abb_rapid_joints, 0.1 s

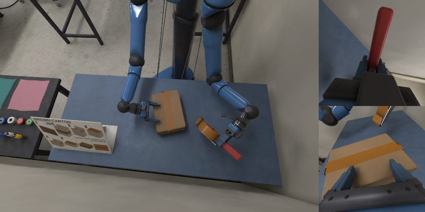R joints -18 41 58 59 -102 92, 550 131 123, -38 76 -53, 89 45 0, 94. L joints 51 24 97 58 -85 18, 572 526 206, 88 -26 -41, 28 -43 86, 26. Torso joints 619. Base. Camera 782 330 1067, -28 -21 -94, -47 88 -6
T_ROB_R: MoveAbsJ [-17.7,40.6,57.7,58.9,-102.0,92.4], vmax, fine, tool0;
T_ROB_R: g_MoveTo 94.0;
T_ROB_L: MoveAbsJ [51.0,23.9,96.9,57.7,-84.6,17.9], vmax, fine, tool0;
T_ROB_L: g_MoveTo 26.3;
Set_torso [618.8];
Set_base [0.0,0.0,0.0];

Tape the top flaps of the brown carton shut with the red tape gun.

T_ROB_R: MoveAbsJ [-18.0,40.4,57.1,57.9,-101.5,92.0], vmax, fine, tool0;
T_ROB_L: MoveAbsJ [51.6,24.0,98.1,52.4,-87.1,24.3], vmax, fine, tool0;
T_ROB_L: g_MoveTo 0.3;
